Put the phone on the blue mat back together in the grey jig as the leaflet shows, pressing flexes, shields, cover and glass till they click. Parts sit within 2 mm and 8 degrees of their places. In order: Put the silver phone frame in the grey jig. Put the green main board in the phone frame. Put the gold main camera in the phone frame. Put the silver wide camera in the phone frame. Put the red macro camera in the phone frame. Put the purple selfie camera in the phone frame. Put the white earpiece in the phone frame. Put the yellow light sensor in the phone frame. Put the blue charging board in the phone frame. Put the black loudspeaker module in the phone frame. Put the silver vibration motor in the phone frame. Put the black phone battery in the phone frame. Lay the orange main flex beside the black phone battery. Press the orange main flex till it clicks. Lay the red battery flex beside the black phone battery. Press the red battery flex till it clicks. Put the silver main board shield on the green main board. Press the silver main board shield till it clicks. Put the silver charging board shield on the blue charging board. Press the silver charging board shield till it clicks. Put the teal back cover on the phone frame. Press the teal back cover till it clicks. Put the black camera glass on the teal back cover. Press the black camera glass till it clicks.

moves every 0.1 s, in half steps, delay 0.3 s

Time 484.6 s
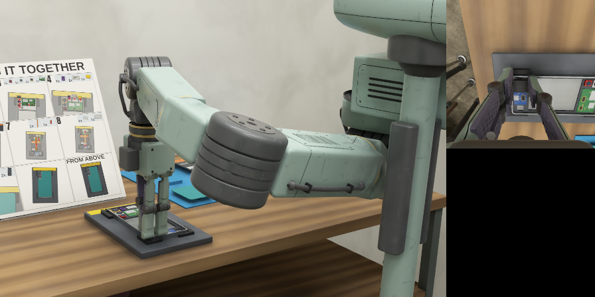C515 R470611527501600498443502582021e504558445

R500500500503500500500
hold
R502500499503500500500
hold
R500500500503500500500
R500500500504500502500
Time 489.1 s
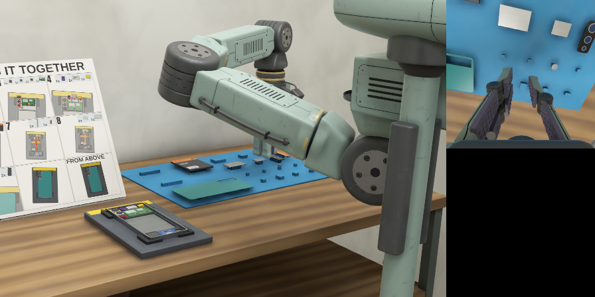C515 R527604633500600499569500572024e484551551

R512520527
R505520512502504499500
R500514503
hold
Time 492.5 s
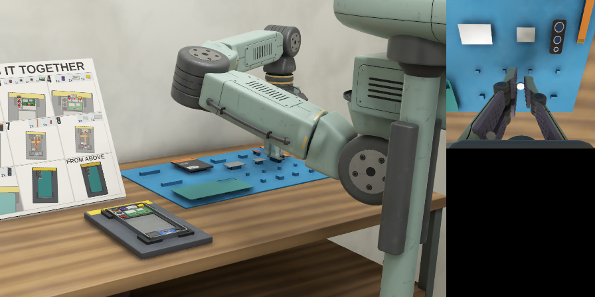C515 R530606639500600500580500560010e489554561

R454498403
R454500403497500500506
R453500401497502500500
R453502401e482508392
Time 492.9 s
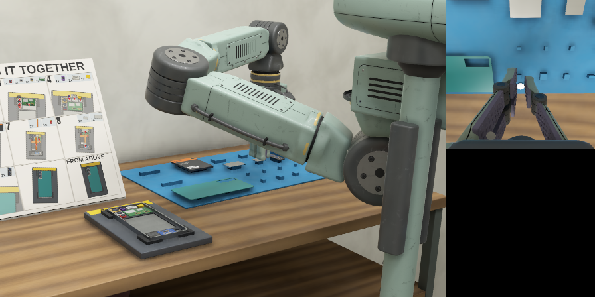C515 R520603619500600501580499559011e480552542

R453502401e489508388
R454500405
R453500404
R453500404
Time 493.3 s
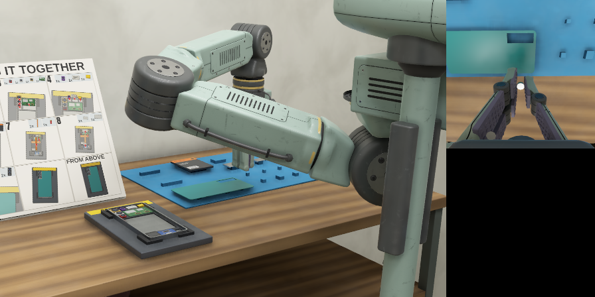C515 R511603599500600501581500559010e474554519

R453500401499502498500e522504384
R454500405e535486384
R454502403e540498387
R454502403e541520397
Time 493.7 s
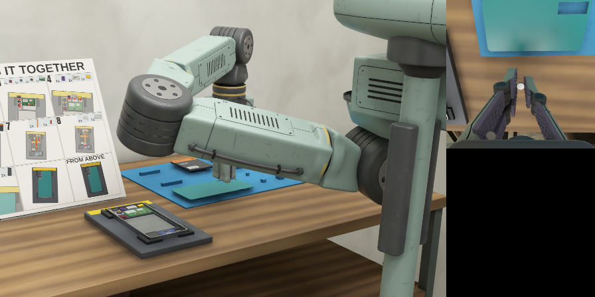C515 R501603578500600501581500559010e475557496

R455504407498502501500e551506402
R455506410e560492407
R460508416e556500421
R466512429
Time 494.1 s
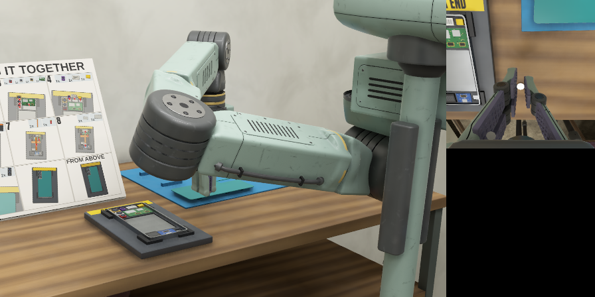C515 R491603558501600501581499558010e483558471

R473518444
R479522457
R486524475
R494522490
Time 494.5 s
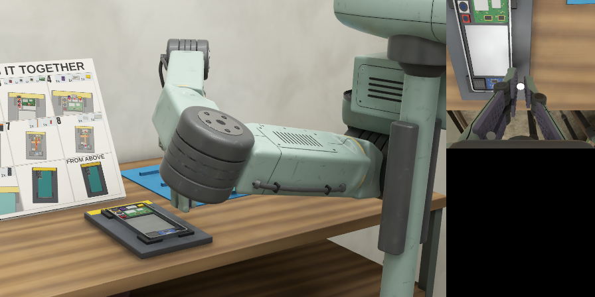C515 R483605541500600501582500557010e494560454

R499514498
hold
hold
hold
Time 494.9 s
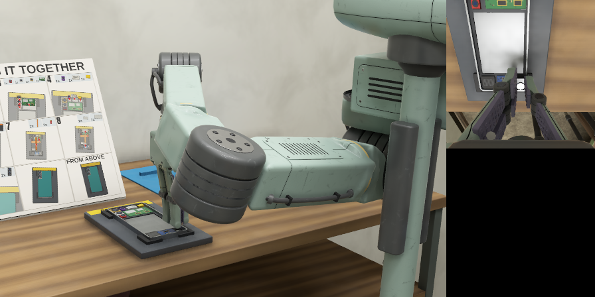C515 R481610536500600500582500557010e498564449

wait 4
R500502500497500500500
R500504500496500501500
hold
hold
hold
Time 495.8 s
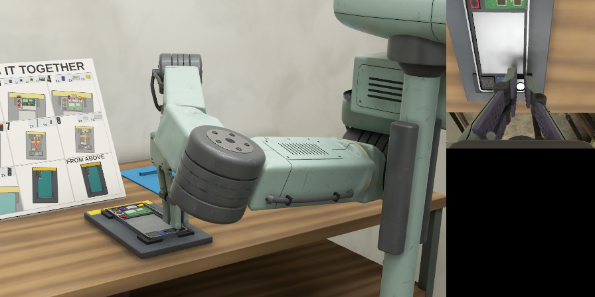C515 R481610536500600499582500557010e497564449

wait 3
R500500500500500500510
R500500500500500500506
hold
hold
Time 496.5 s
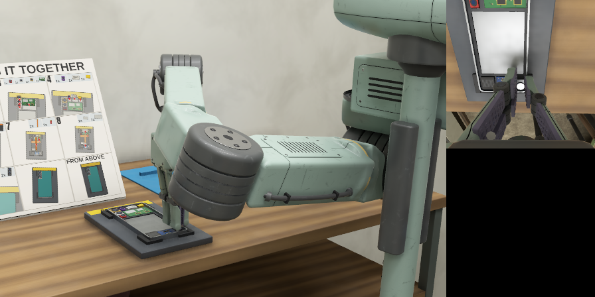C515 R481611536499600498582502557010e497564450

hold
hold
R500486503
R499472508500498500500
R502470530500488500500
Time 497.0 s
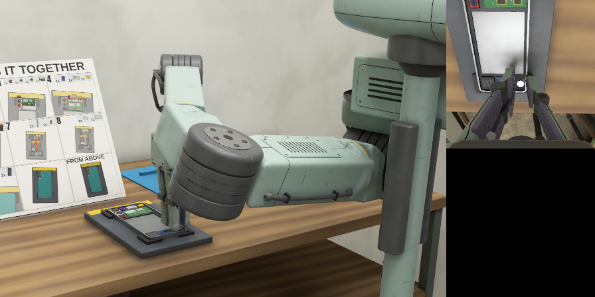C515 R481611536499600498582502557016e497564450

R503474556500478500540
R504482576500468500540
R503488587500462500540
R504494591500460500540
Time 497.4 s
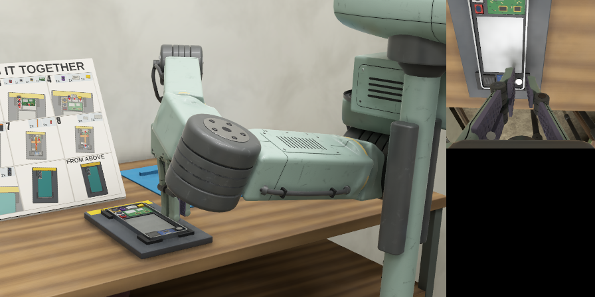C515 R481606539499600498580502560016e495560452

R504496591500462500540e466460584
R504496594501460502540
R503498590501462502540
R505500593503460500537
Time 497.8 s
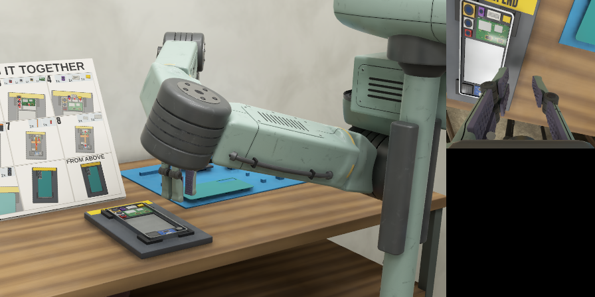C515 R482603556500600497562502579039e486552468

R505500593503460500500e474498587
R504500594501460502500e473514589
R502502592501460502500e481510589
R504502591501460502500
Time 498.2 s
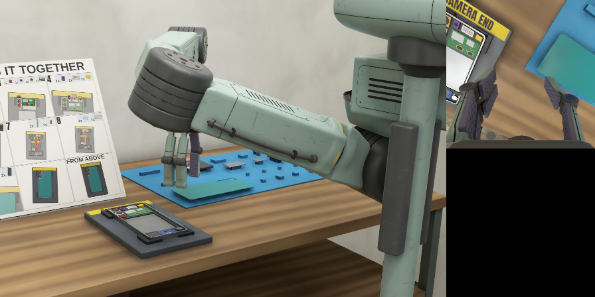C515 R483603576501600497537502593075e480545487

R503498590503462503500
R504498591504462502500
R504500591503462500500
R502502592501460502500
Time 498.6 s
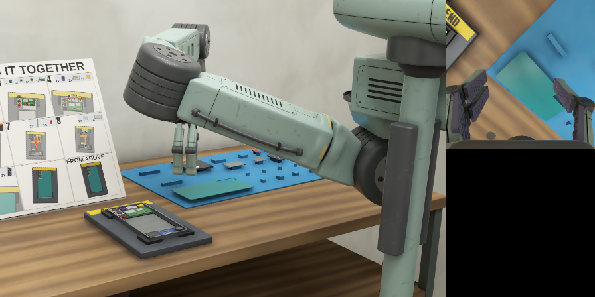C515 R483603595501600498508502600094e476546507

R504502591501460502500
R503504590501462502500
R503508590501462502500
R503514584503464503500
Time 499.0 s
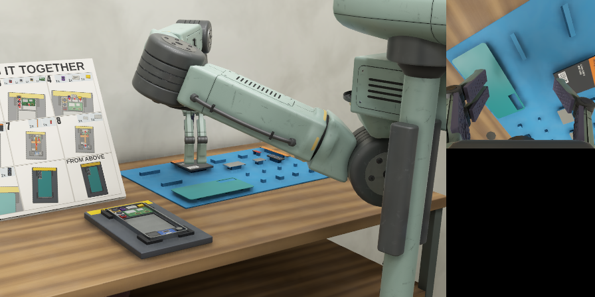C515 R484603615501600498479502598094e478545526

R503516571504468502500
R501520554503474500500
R500526540501480502500
R501526523501488502500
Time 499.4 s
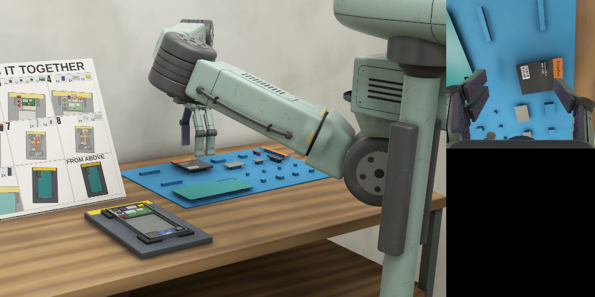C515 R485605634501600499453501588094e483547544

R499522508
R498512501
hold
hold
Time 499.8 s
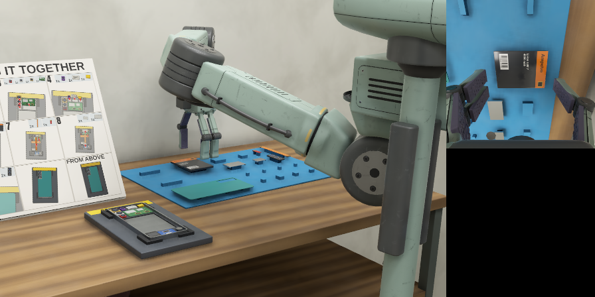C515 R485610643500600499440501580094e485550553

hold
hold
hold
hold
R502510499
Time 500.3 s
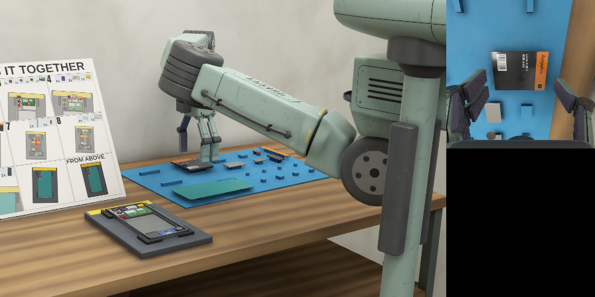C515 R485611643500600500440500580094e485550553

R500520497
R500522497
R500516500
R500508500
hold
R500500500500500500485
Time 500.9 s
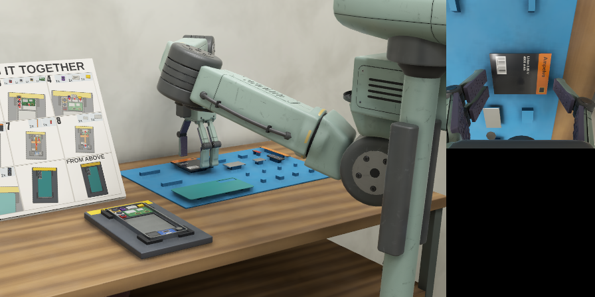C515 R485614643500600500440500580094e484552552

hold
hold
hold
hold
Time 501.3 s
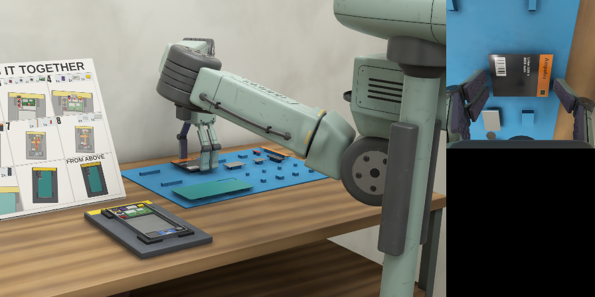C515 R485615643500600500440500580093e484552552

hold
R500500500500500500496
hold
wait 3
R500486500
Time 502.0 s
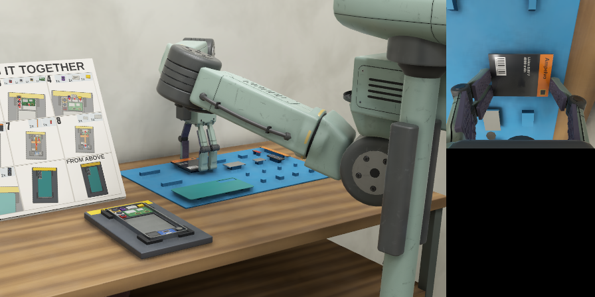C515 R485615643500600500440500580082e484552552

R499470496
R498456476
R493452451
R488458424
R484470404e468492407
R483484394e467504397
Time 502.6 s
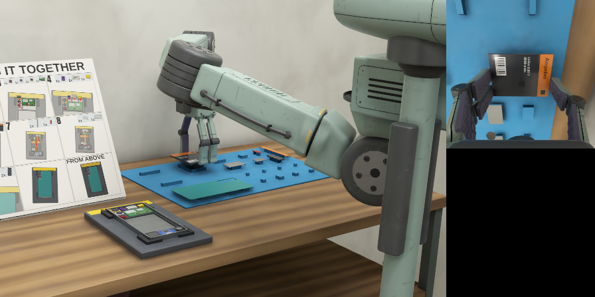C515 R485610641500600500440500580082e484550550

R482492389499502498500e474502396
R483496391
R483498391
R483500391
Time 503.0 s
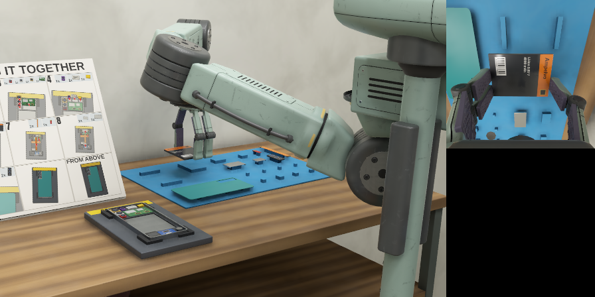C515 R482603622500600501440499580082e479546532

R482500389
R482500389499502498500
R483502391
R483502391
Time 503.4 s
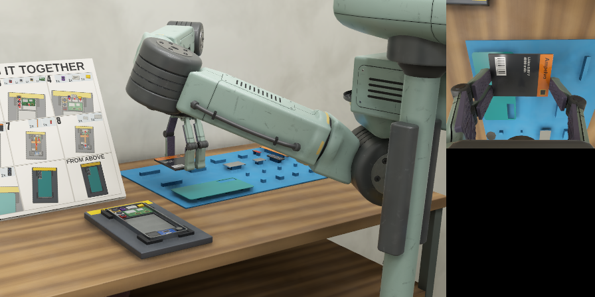C515 R479603600500600501441499581082e477545509

R483502391
R482504392497502500500
R483506396
R485512405
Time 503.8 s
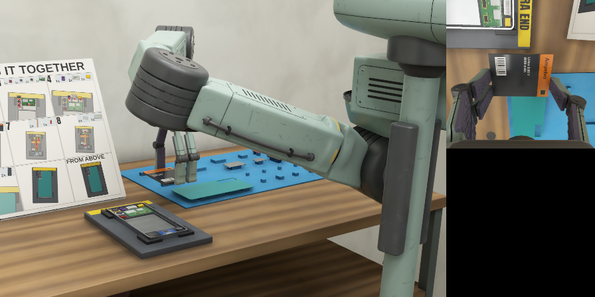C515 R475603577500600501442499581082e480547486

R488516418
R491522437
R492528454
R495528473500502500500
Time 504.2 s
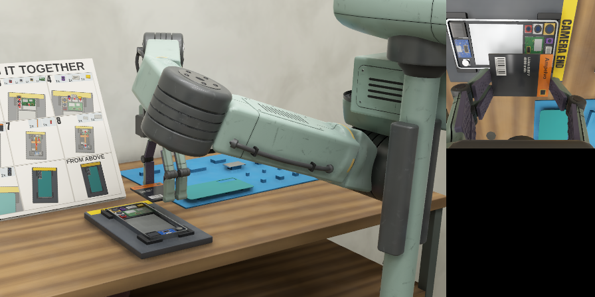C515 R472604555500600500442500582082e488550466

R498524488
hold
R500504500
hold
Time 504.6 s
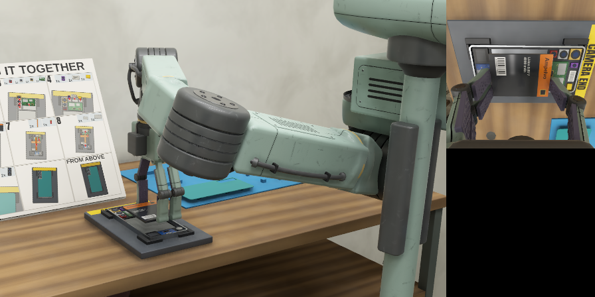C515 R471610544500600500443500582082e493554457

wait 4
R501500502
hold
R501502502
R500502500
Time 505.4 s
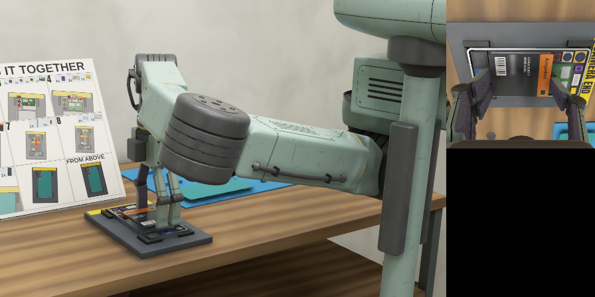C515 R471611544500600500443500582082e493555456

R500502500
R500502500500500503500
hold
hold
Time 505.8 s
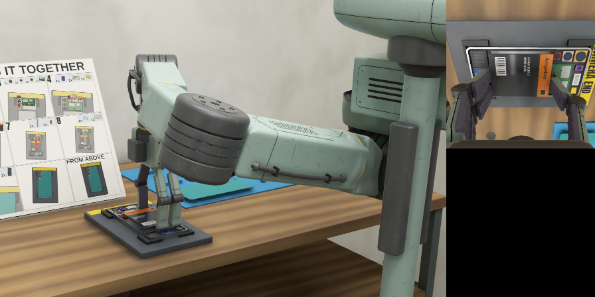C515 R471612544500600500443500582082e493555457

R499500498
hold
R500500500
hold
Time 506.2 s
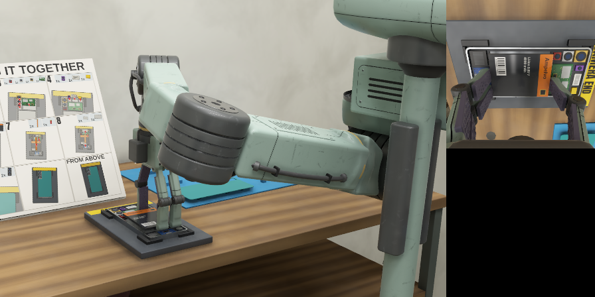C515 R471612544499600500443499582082e493555457

hold
R500500500500500500510
R500500500500500500505
hold
hold
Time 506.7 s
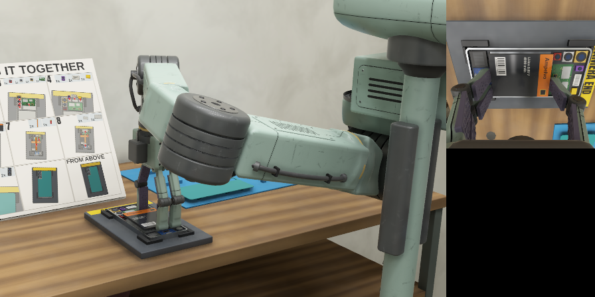C515 R471612544499600500443499582082e493555456

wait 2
R500494500
R500490500
R499490498
R495492497
